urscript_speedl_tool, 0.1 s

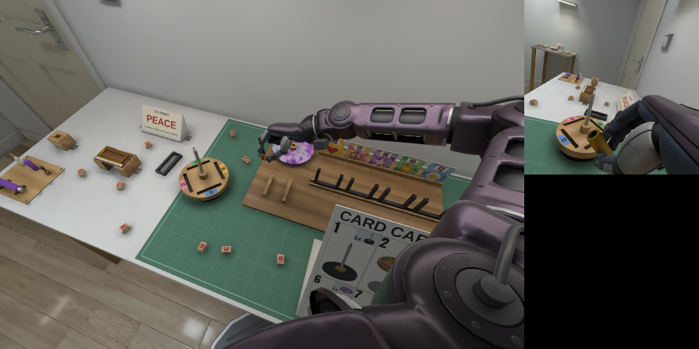R 9 448 386, -48 84 -23, -76 -28 58, 10, tips 13 26 104, 20 49 105, 6 48 105, -9 36 47, -18 35 43. Base. Head -26 54. Camera 1428, 0 81 59, 100 0 0

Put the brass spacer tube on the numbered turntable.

speedl(in_tool([0.065, 0.118, 0.008, -0.15, 0.39, 0.46]), a=5)
rq_move(255)
set_thumb([0.000, 0.000, 0.000])
set_index([0.000, 0.000, 0.000])
set_middle([0.000, 0.000, 0.000])
set_ring([0.000, 0.000, 0.000])
set_little([0.000, 0.000, 0.000])
set_base([0.000, 0.000, 0.00])
set_head([0.00, 0.00])
